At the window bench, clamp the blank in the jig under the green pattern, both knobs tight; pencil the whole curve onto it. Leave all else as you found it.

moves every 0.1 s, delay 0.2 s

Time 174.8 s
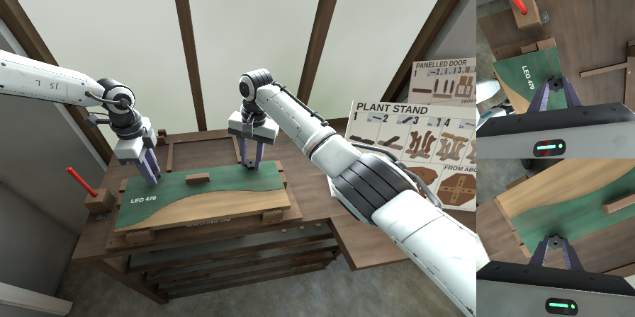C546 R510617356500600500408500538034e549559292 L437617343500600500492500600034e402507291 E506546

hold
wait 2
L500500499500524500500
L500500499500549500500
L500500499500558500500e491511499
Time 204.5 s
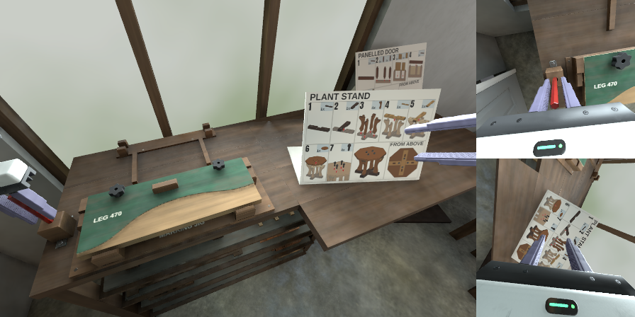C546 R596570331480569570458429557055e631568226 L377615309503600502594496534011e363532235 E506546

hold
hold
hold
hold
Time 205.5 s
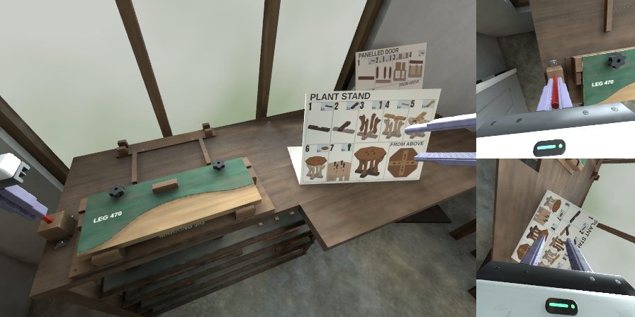C546 R596570331480569570458429557055e631568226 L376609309503600502594496534011e363531234 E506546

L528466505501500499500
L544481508
L555495511501500500500
L560501513502500499500
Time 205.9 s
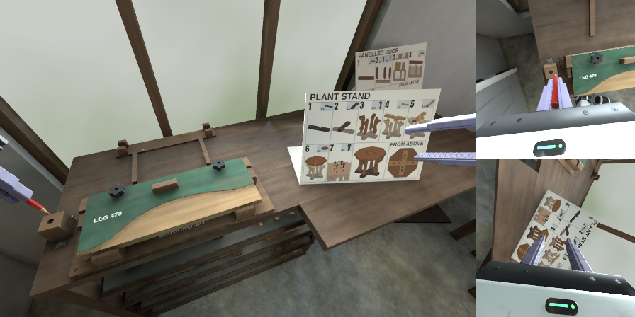C546 R596570331480569570458429557055e631568226 L384590310504600504594495534011e363532237 E506546

L561501512502500498500
L561500512502500498500e510516540
L560500512502500499500
L561500512503500499500
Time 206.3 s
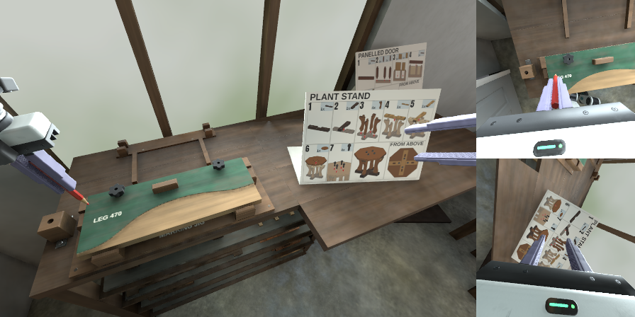C546 R596570331480569570458429557055e631568226 L407590315504600506594494534011e365538249 E506546

L561501512
L560501512502500499500
L560501512502500499500
L560500512503501499500
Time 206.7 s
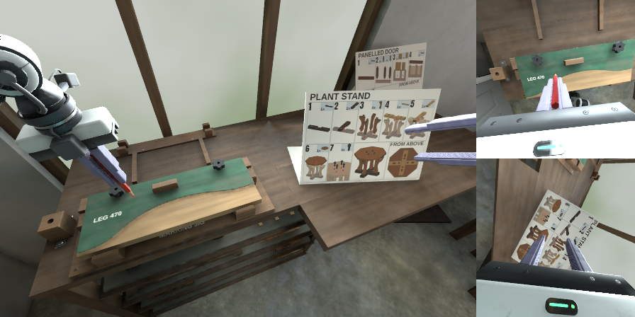C546 R596570331480569570458429557055e631567226 L434590321505599509594492534011e374545270 E506546

L560500512e539495539
L560501512502500498500e542492535
L561500512503500498500e544496531
L560501512503500498500
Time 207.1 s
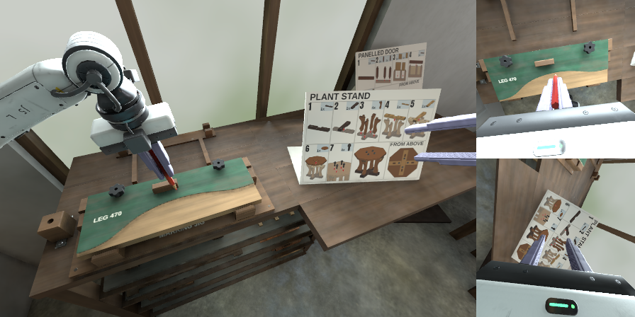C546 R596570331480569570458430557055e631567226 L463591327506599512594491533011e396547293 E506546

L560500512503500499500
L560500512503500499500
L558501512
L547505510502500498500
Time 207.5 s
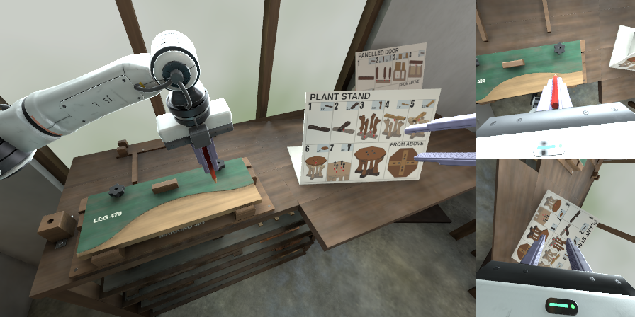C546 R596570331480569570458430557055e631567226 L487591331507599515594488533011e413546302 E506546

L535510508
L522516506
L512518504
L506512502501501500500
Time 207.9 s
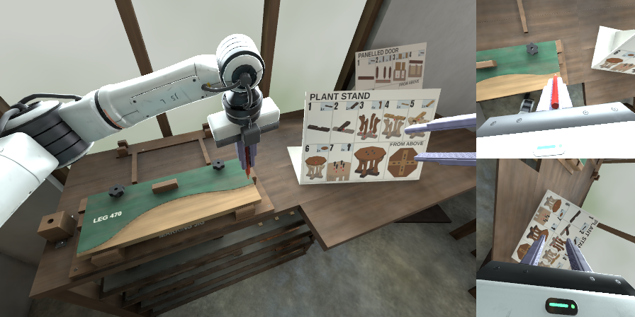C546 R596570331480569570458429557055e631567226 L509594336508598517594487533011e433547307 E506546

hold
hold
L499500500
hold
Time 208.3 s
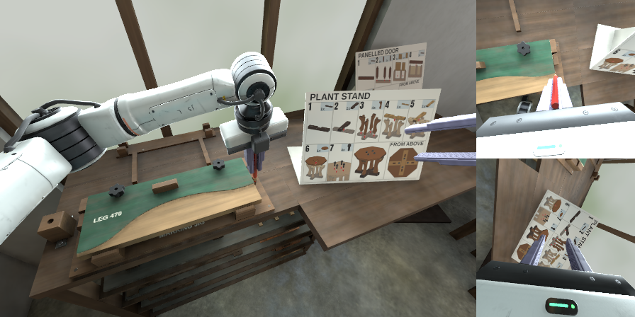C546 R596570331480569570458429557055e631568226 L511598337508598518594487532011e434548307 E506546

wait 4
L500501500
L500503500
L499505500
L499505500
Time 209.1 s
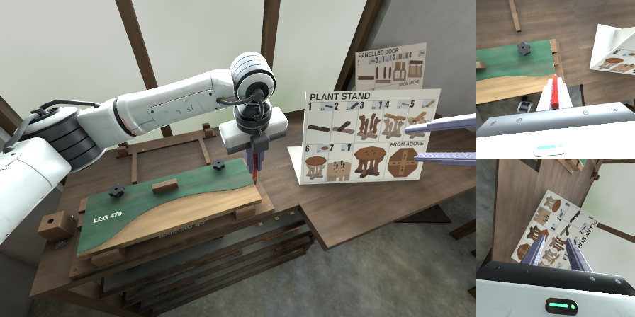C546 R596570331480569570458429557055e631568226 L511598337508598518594486532011e434548307 E506546

L499505500
L500505501
L500504501
hold
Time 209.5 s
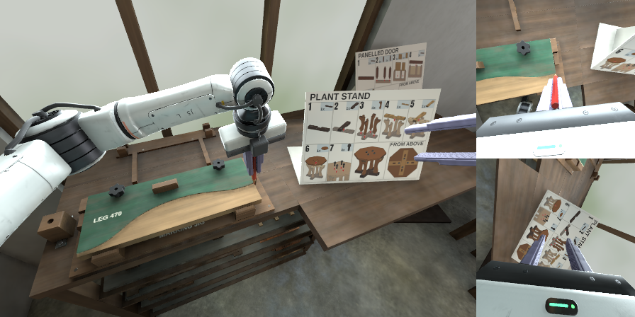C546 R596570331480569570458429557055e631568226 L511601337508598518594486532011e434550307 E506546

hold
hold
L499502501
L498503503
L498504503
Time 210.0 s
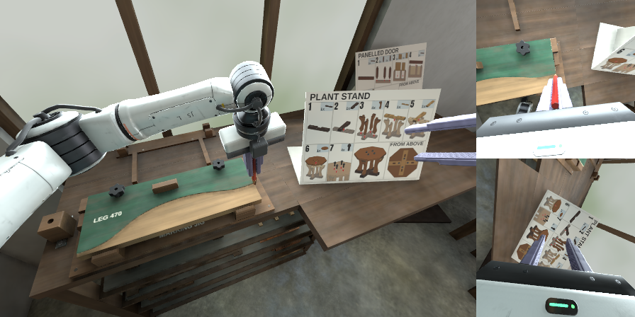C546 R596570331480569570458429557055e631568226 L511602337508598518594486532011e434550307 E506546

L498504502500499500500
L497505501
L494505500
L491505498
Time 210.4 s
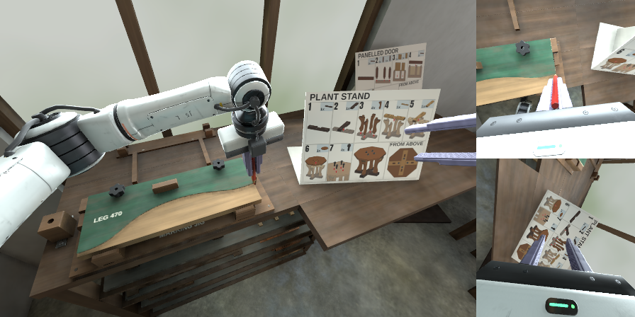C546 R596570331480569570458429557055e631568227 L510602337510598518594485532011e433550307 E506546

L488505497
L486505496
L485505495
L485506495
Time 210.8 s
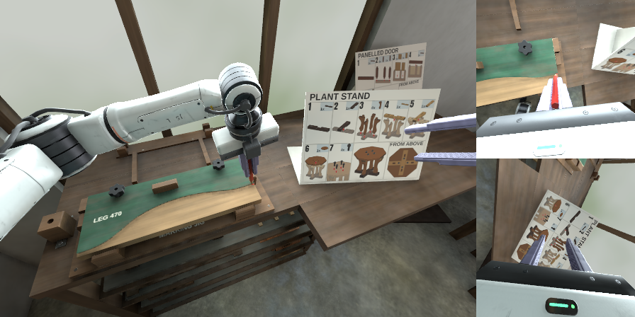C546 R596570331480569570458429557055e631568226 L507602336511598519593483532011e428551306 E506546

L486506496
L485505496
L484505496
L485506496
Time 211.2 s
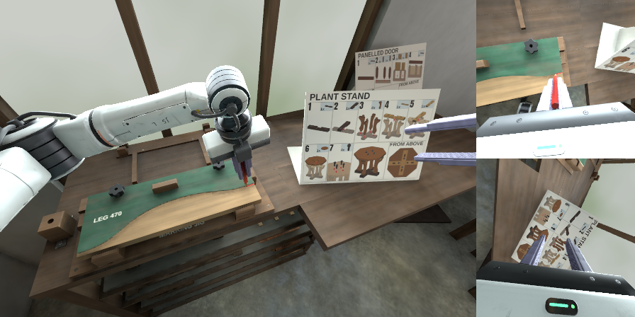C546 R596570331480569570458429557055e631568227 L503602334511598519593483532011e424552305 E506546

L485506496
L484506497
L484507497
L484507497
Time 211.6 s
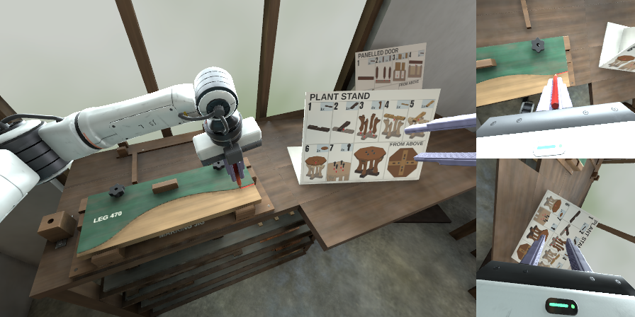C546 R596570331480569570458429557055e631568227 L498602333512598519593483531011e419552304 E506546

L484507498
L483507498
L483506498
L483506498
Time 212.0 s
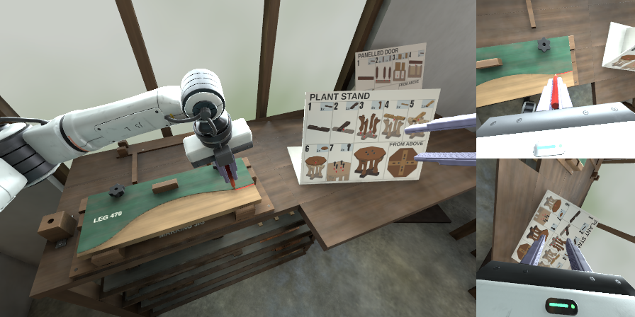C546 R596570331480568570458429557055e631568227 L494602332512597519593482531011e414552302 E506546

L484506498
L484506499
L484506499
L483506499
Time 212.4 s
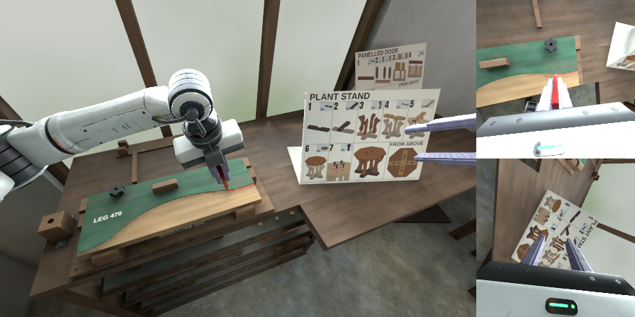C546 R596570331480569570458429557055e631568227 L489602331512598519593483531011e410552300 E506546

L484506499
L484507499
L484506499
L483507499
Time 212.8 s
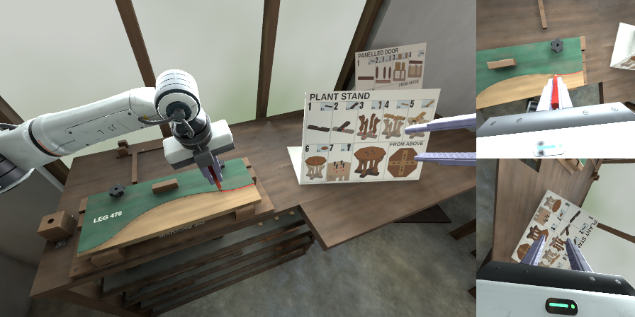C546 R596570331480569570458429557055e631568227 L485602330512598519593483531011e407552299 E506546

L484507499
L483507499
L483506499
L483506499
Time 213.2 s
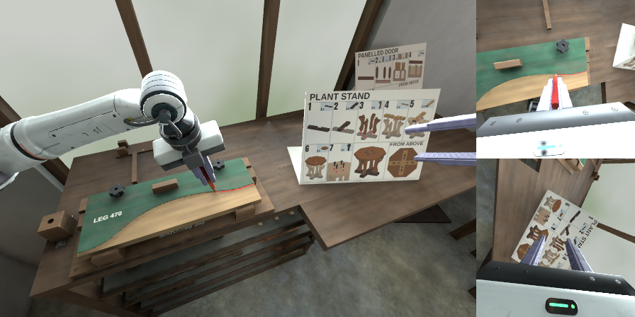C546 R596570331480568570458429557055e631568227 L480602330512597519593482531011e401552296 E506546

L484506498
L484506498
L484506498
L484506498
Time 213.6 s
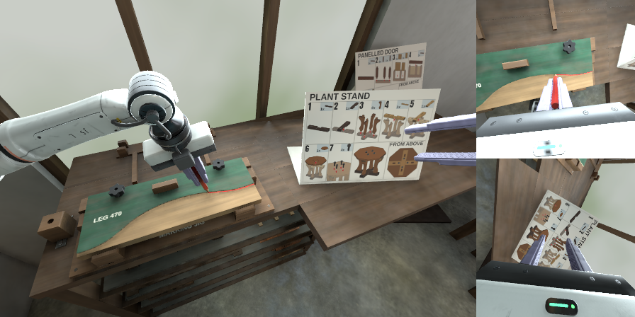C546 R596570331480569570458429557055e631568227 L475602329512598519593483532011e398552294 E506546

L484506498
L484506498
L484506497
L484506497
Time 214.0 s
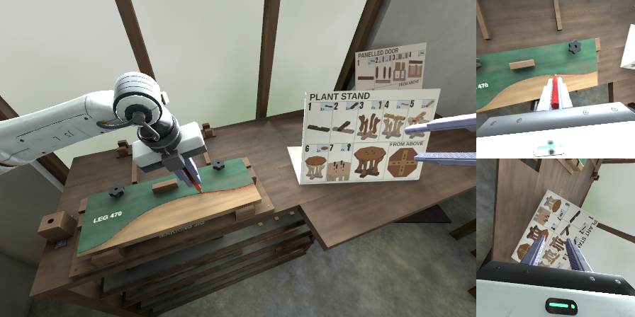C546 R596570331480569570458429557055e631568227 L470602328512598519593483531011e393551291 E506546

L484506497
L484506497
L484507496
L484506496
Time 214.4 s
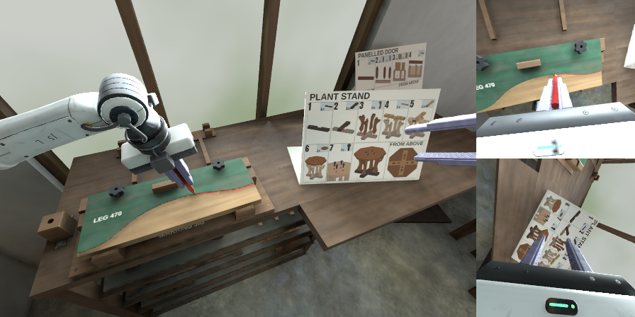C546 R596570331480569570458429557055e631568227 L466602327512597519593483531011e390551288 E506546

L484506496
L484506496
L485506495
L485506495
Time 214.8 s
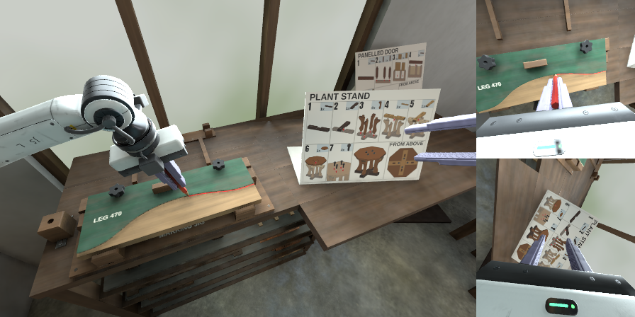C546 R596570331480569570458429557055e631568227 L461602326511597519593483532011e385550284 E506546

L485507495
L487506496
L489506496
hold
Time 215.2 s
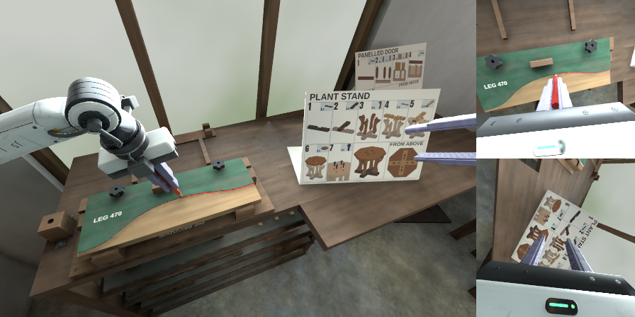C546 R596570331480569570458429557055e631568227 L457602324512597520593482531011e382550280 E506546

L494506498
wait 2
L494506498
L492506498
L489505497
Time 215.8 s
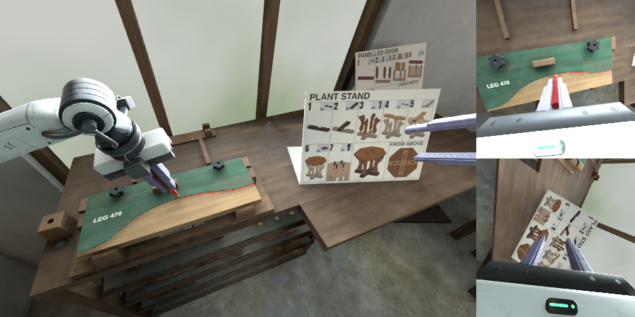C546 R596570331480569570458429557055e631568227 L456602324511597520593483531011e381549279 E506546

L486506496
L486506495
L485506494
L485506494
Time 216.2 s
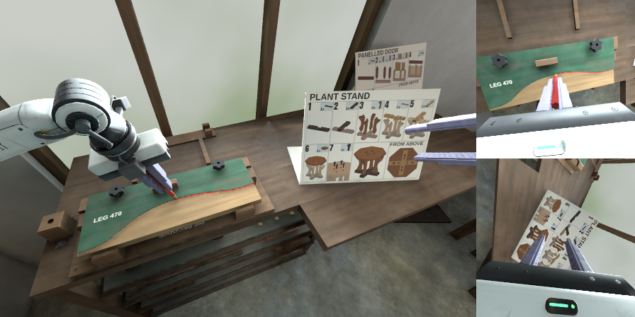C546 R596570331480569570458429557055e631568227 L453602323511598519593483531011e379549277 E506546

L485506494
L485506494
L485506494
L485506493
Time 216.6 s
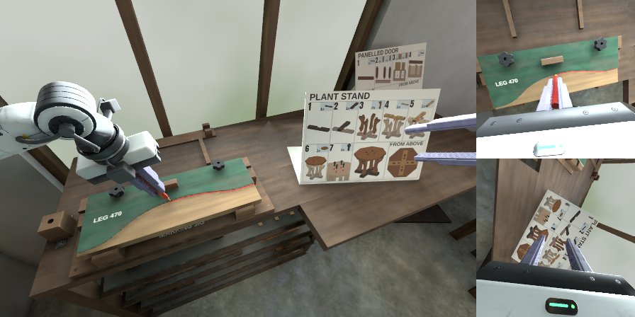C546 R596570331480569570458429557055e631568227 L449602321511597520593483531011e375547272 E506546

L484506493
L485506493
L485506493
L485506492
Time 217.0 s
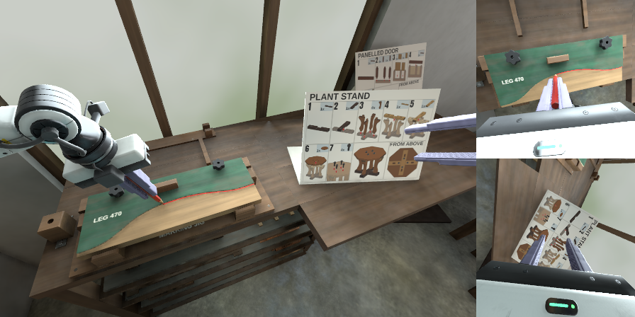C546 R596570331480569570458429557055e631568227 L445602319511597520593483531011e373546268 E506546

L486506492
L486506492
L486506492
L486506491
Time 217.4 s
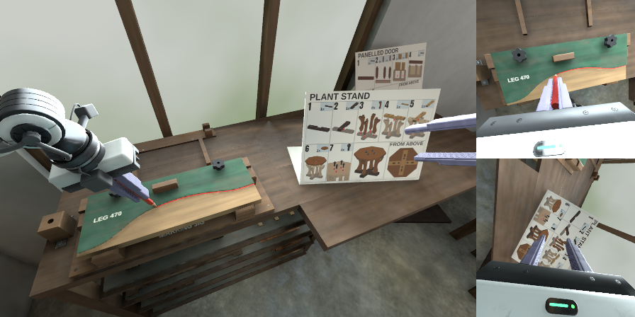C546 R596570331480569570458429557055e631568226 L440602316511597520593483531011e369544262 E506546

L486506491
L486506490
L486506490
L487506490
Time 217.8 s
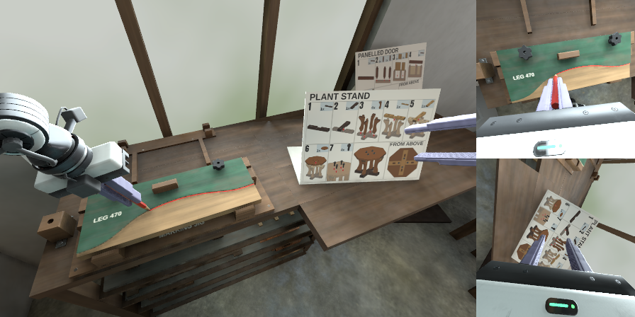C546 R596570331480569570458429557055e631568226 L436602313511597520593482531011e367542256 E506546

L487506490
L487506490
L487506489
L488506488
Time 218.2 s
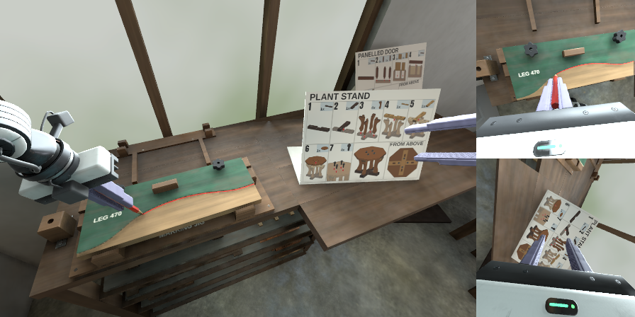C546 R596570331480569570458429557055e631568226 L432602310511597520593483532011e365540251 E506546

L488506488
L489506488
L488506488
L489506488
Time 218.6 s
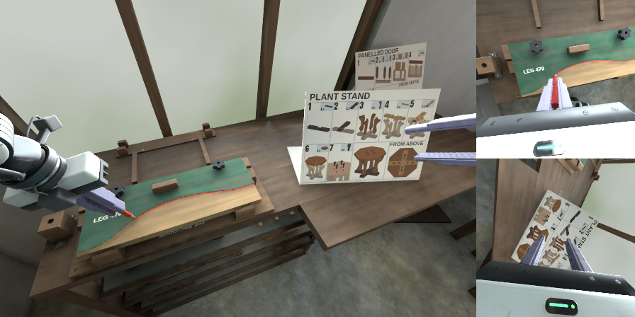C546 R596570331480569570458429557055e631568226 L430602307511597521593483531011e364537246 E506546

L489506487
L489506487
L489506487
L489506487
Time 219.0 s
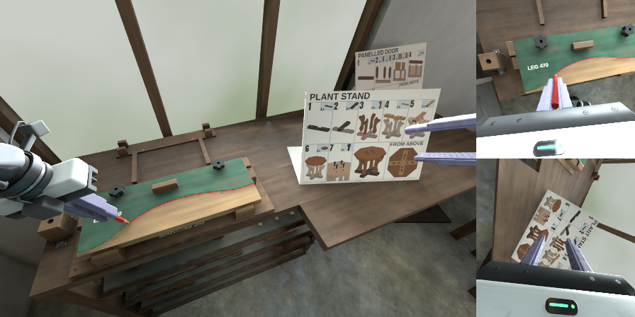C546 R596570331480569570458429557055e631568226 L426602303511597521593483531011e363534238 E506546

L489506487
L489506487
L488506487
L488505487
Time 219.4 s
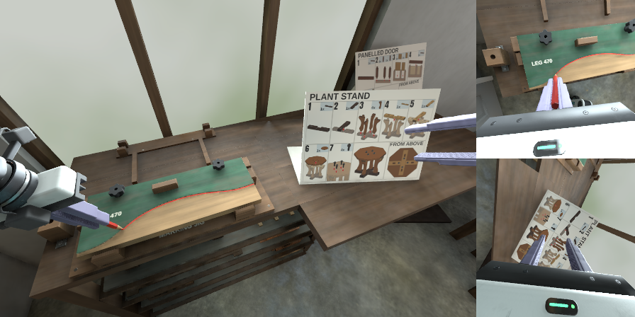C546 R596570331480569570458429557055e631568226 L424602299511597521593483531011e363530232 E506546

L487505488
L488505489
L487505489
L486505490
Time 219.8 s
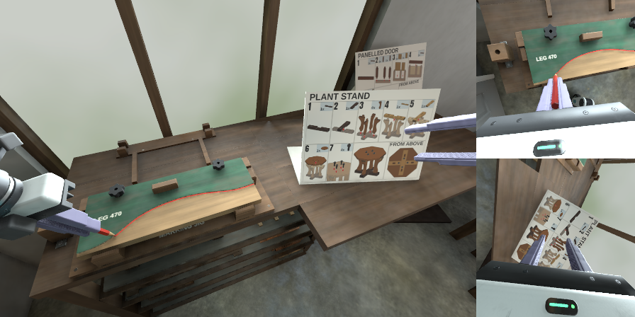C546 R596570331480569570458429557055e631568226 L421602295511597520593483531011e363527225 E506546

L486505491
L485505491
L485505492
L485505492
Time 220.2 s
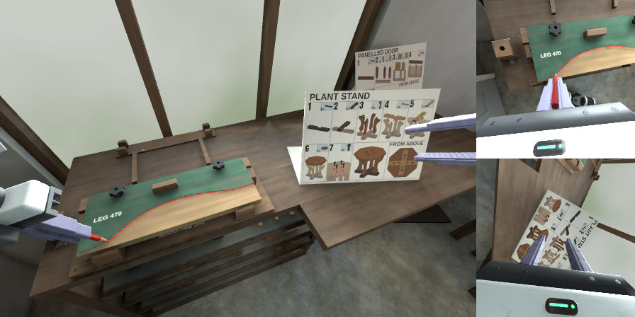C546 R596570331480569570459429557055e631568226 L418602292512597520593482531011e364525221 E506546

L484505493
L484505493
L483505493
L484505494
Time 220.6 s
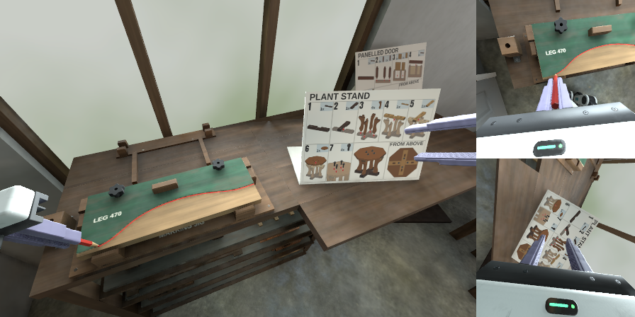C546 R596570331480569570459429557055e630568226 L413602289512597519593482531011e366522213 E506546

L483505495
L483504495
L483505495
L486505496
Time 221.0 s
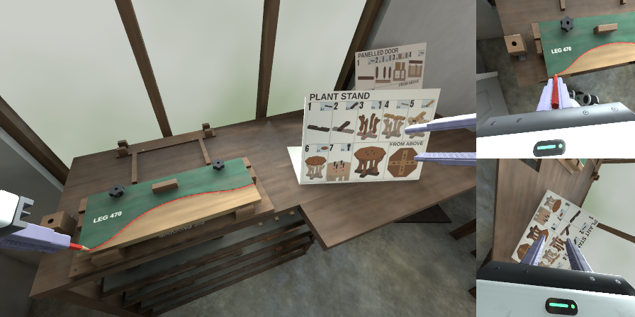C546 R596570331480569570459429557055e630568227 L409602287512597519593483531011e367520210 E506546

L486504497
L489504498
L492504499
hold
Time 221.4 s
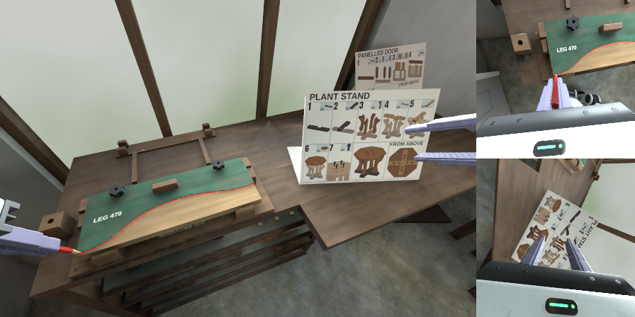C546 R596570331480569570458429557055e631568227 L405602286511598519593483531011e368518206 E506546

hold
hold
L494490502
L488480507
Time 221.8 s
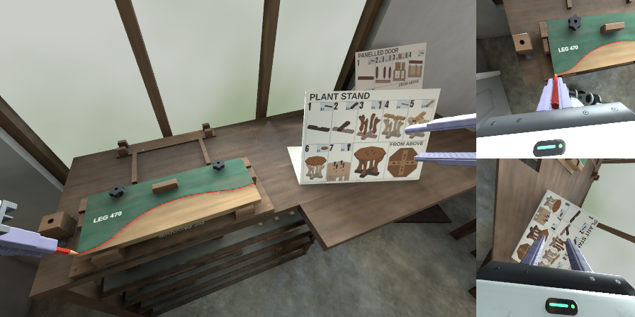C546 R596570331480569570458429557055e631568227 L404602286511598518593484531011e368518206 E506546

L478481519496500503500
L465488530492500503500
L458494538491499504500
L456497539492499504500
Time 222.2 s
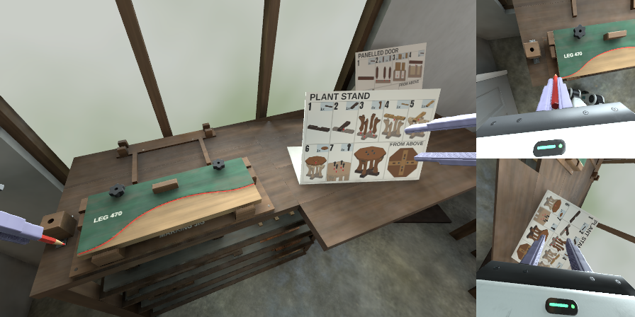C546 R596570331480569570458429557055e631568227 L395594293506599512594490533011e366521215 E506546

L462501533493499504500
L470506526495500504500
L481513516497500503500
L491518507
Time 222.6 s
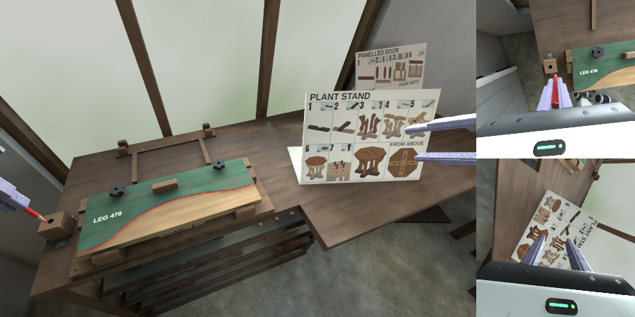C546 R596570331480569570458429557055e631568226 L380594306503600501594497535011e363527230 E506546

L497513502
L499504500501500501500
hold
hold
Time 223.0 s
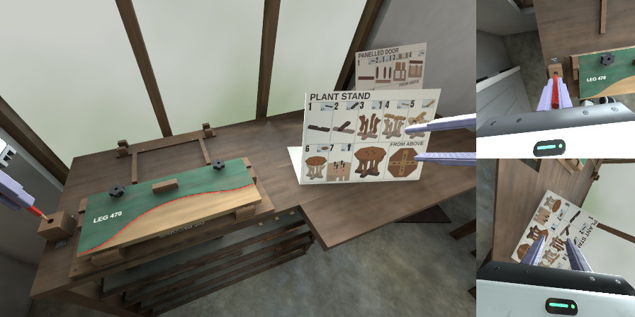C546 R596570331480569570458429557055e631568226 L376600309500600500594500535011e363531235 E506546

hold
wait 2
L501507501
L501515501
L501520501
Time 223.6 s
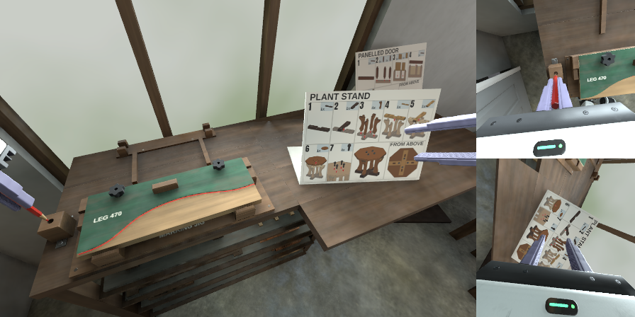C546 R596570331480569570458429557055e631568226 L377601309500600500594500535011e363531235 E506546

L500521500
L500520500
L500518500
L500515500
